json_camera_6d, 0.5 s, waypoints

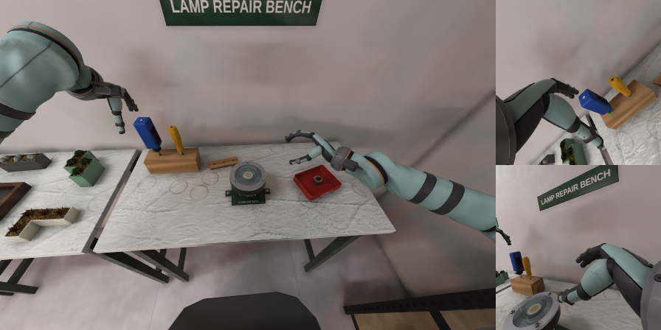R 126 -45 495, -90 21 39, -7 -93 36, 63, tips 13 2 105, 18 77 105, 3 77 105. L -322 -126 459, -8 64 77, 11 77 -63, 81, tips 13 11 103, 18 -88 105, 3 -90 105. Base. Head -4 40. Camera 536, 1 -67 -74
{"right": {"position": [0.126, -0.045, 0.495], "rotation": [-0.438, -0.294, -0.850, -0.065, -0.932, 0.356], "gripper": 0.063, "thumb": [0.013, 0.002, 0.105], "index": [0.018, 0.077, 0.105], "middle": [0.003, 0.077, 0.105]}, "left": {"position": [-0.322, -0.126, 0.459], "rotation": [0.991, -0.036, 0.131, 0.112, 0.768, -0.630], "gripper": 0.081, "thumb": [0.013, 0.011, 0.103], "index": [0.018, -0.088, 0.105], "middle": [0.003, -0.090, 0.105]}, "base": [0.000, 0.000, 0.000], "head": [-0.077, 0.700]}

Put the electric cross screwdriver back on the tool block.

{"done": true}
